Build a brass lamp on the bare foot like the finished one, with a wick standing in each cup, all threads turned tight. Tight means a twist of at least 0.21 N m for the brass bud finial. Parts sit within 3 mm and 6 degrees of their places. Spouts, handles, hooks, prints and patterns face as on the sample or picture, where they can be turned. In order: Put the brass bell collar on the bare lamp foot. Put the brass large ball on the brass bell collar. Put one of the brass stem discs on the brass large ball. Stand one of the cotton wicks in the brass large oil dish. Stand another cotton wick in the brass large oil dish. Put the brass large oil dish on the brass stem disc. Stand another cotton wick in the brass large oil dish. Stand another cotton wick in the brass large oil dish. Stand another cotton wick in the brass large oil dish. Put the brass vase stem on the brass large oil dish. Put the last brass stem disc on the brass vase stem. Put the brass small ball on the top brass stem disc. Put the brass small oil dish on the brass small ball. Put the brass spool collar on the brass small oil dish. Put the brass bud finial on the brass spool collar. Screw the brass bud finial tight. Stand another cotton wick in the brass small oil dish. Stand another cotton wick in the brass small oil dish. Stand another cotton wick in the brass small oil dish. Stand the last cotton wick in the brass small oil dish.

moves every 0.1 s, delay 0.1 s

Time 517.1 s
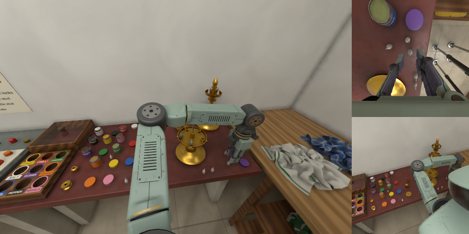C536 R572626340500600500517500401029e482562330

R500504500
hold
hold
hold
R499507500
R498515500
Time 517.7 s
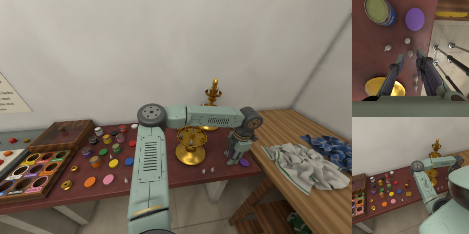C535 R572628340500600500517500401029e482563330

R499517500
R500515500
R500511500
R500507500
R500503500
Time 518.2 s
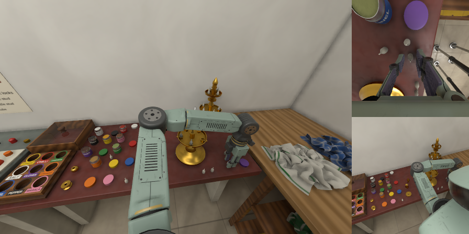C535 R571636340500600500517500401029e482567331

hold
hold
R500500500500500500480
hold
hold
hold
